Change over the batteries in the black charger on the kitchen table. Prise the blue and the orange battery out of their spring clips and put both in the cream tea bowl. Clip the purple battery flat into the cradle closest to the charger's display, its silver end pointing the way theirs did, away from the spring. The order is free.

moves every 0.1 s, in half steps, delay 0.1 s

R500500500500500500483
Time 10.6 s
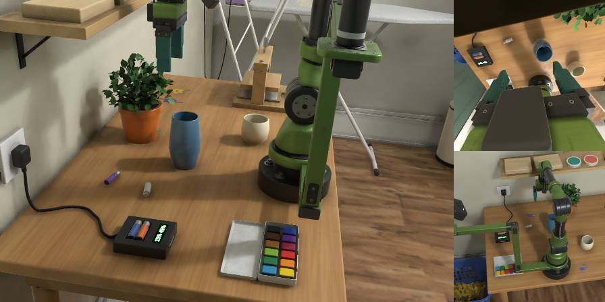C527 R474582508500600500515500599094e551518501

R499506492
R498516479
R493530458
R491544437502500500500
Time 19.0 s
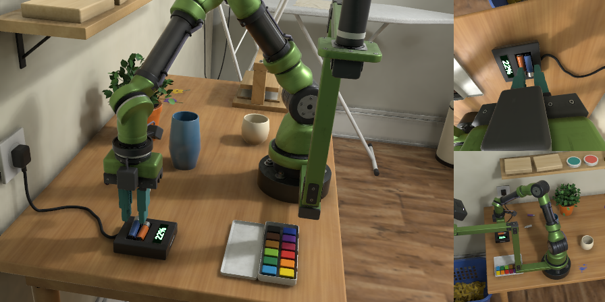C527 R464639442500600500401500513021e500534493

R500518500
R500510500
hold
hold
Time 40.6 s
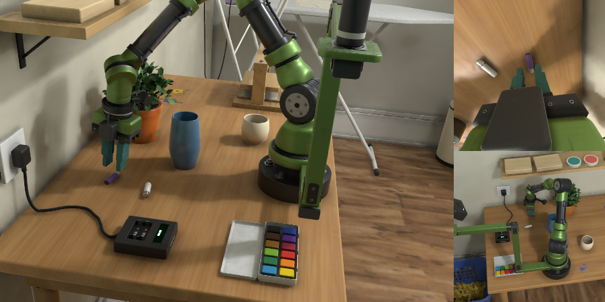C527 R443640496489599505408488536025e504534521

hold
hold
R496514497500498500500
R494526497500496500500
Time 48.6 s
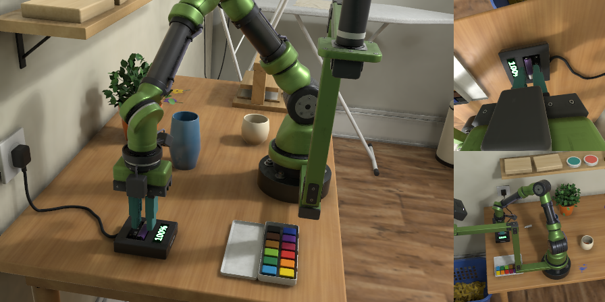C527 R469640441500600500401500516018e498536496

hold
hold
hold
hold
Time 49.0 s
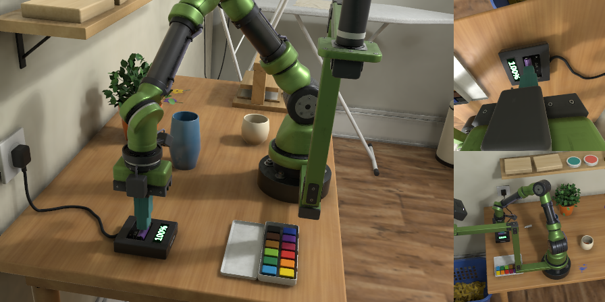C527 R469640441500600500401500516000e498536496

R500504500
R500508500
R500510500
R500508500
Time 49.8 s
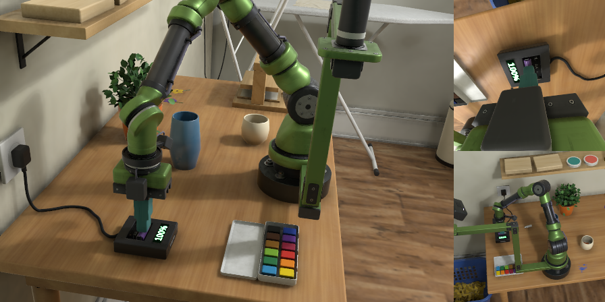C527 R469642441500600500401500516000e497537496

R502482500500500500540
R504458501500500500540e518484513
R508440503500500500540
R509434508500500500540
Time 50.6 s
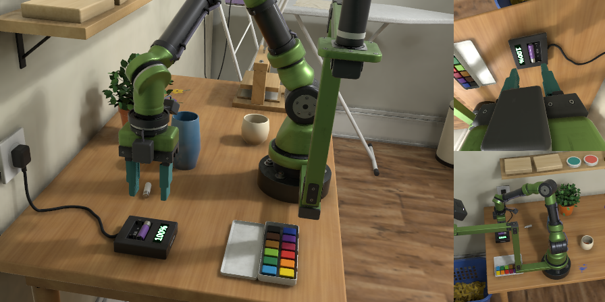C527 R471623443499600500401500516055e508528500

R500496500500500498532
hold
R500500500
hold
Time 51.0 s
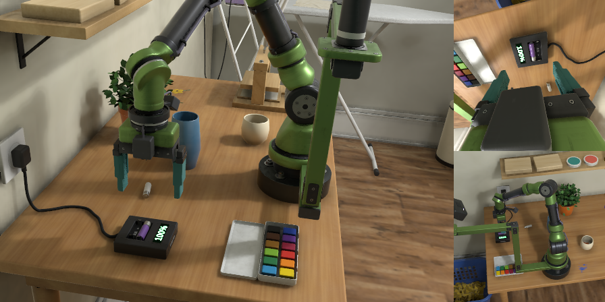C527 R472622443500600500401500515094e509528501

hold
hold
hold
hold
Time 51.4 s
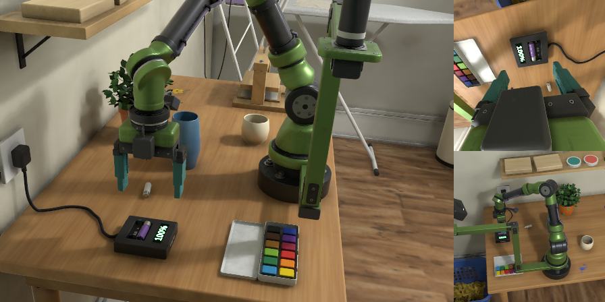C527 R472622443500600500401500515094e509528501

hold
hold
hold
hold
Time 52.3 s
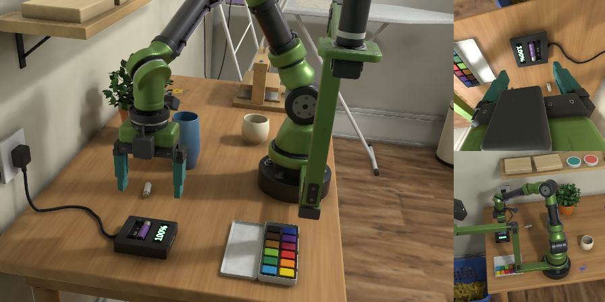C527 R472622443500600500401500515094e509528501

done
